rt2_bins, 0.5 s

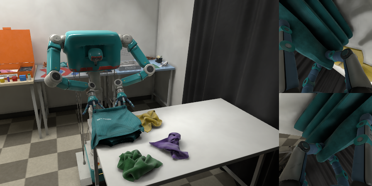R 353 -68 884, 76 1 -65, 65 1 76, 3, tips 0 -10 120, 83 0 119, 0 6 118, -83 0 119. L 352 159 884, 76 -1 -65, -65 0 -76, 3, tips 0 8 119, 85 0 118, 0 -8 119, -76 0 122. Base. Camera 1724 -276 1615, -85 35 -39, 37 93 3

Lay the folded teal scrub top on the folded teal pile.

0 128 128 129 128 128 128 155 128 98 139 136 128 122 128 166 145 119 128 122 128 128 129 128 128 128 154 128 159 139 135 128 121 128 91 145 113 128 119 128 128 128
